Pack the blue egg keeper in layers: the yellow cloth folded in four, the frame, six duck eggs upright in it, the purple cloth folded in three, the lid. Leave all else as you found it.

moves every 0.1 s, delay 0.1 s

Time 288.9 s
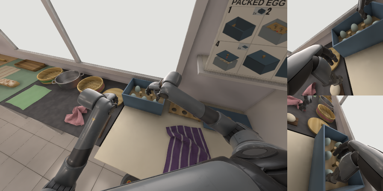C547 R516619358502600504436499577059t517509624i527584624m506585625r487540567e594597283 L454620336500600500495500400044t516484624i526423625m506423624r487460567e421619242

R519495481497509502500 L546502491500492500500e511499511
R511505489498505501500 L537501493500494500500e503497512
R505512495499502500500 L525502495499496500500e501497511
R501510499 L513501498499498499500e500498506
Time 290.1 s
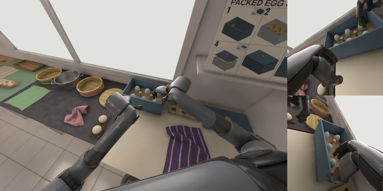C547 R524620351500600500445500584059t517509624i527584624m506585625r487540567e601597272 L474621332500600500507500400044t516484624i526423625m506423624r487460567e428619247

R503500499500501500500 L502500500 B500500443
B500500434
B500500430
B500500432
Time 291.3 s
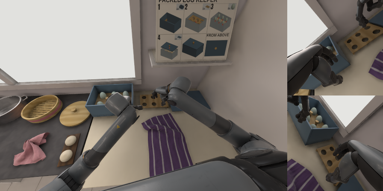C548 R524621350501600499446501584059t517509624i527584624m506585625r487540567e601597270 L474621331500600499507499400044t516484624i526423625m506423624r487460567e428619245

R504497495 L504497495 B451502453
B443503447
B440503447
B442503450
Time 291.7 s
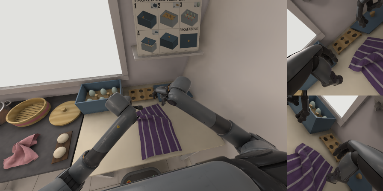C547 R524620351500600500446500584059t517509624i527584624m506585625r487540567e600598272 L474621332500600500507500400044t516484624i526423625m506423624r487460567e427619247

B448502454
B457502463
B469501474
B484501487
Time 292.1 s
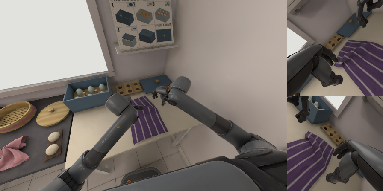C547 R524620351500600500446500584059t517509624i527584624m506585625r487540567e600598273 L474620333500600500507500400044t516484624i526423625m506423624r487460567e427619249

R497501504 L497502503
hold
R498502503
hold
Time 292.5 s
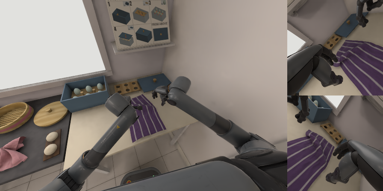C548 R524620350500600500446500584059t517509624i527584624m506585625r487540567e601597271 L474621332500600500507500400044t516484624i526423625m506423624r487460567e428619246

hold
hold
hold
hold
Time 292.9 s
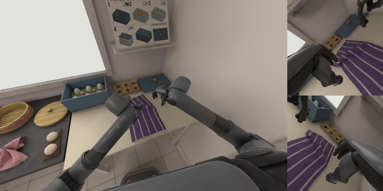C547 R523620351500600500446500584059t517509624i527584624m506585625r487540567e600598273 L474621332500600500507500400044t516484624i526423625m506423624r487460567e427619247

R500500500
B500500500
R500504497 L501505499
R498513495 L501515500
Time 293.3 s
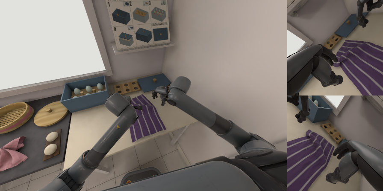C547 R524621351500600500446500584059t517509624i527584624m506585625r487540567e600598272 L474621332500600500507500400044t516484624i526423625m506423624r487460567e427619247

R498524496 L501527500
R499534498 L501537500
R499540499 L500542499
R499544499 L500543499
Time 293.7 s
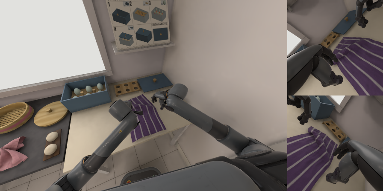C547 R523632349500600500446500584059t517509624i527584624m506585625r487540567e600600268 L475634332500600500507500400044t516484624i526423625m506423624r487460567e426620242

R499539499 L500536500
R500529499 L500527500
R500517500 L499516500
hold
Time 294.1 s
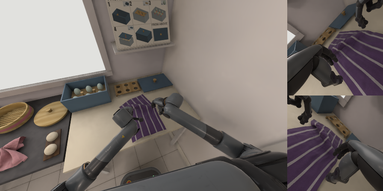C547 R523647349500600500446500584059t517509624i527584624m506585625r487540567e597604264 L474648332500600500507500400044t516484624i526423625m506423624r487460567e425621236

hold
hold
hold
R500509501t500503500i500496500m500496500 L502509496
R499519502t500504500i499494500m500495500 L503519494
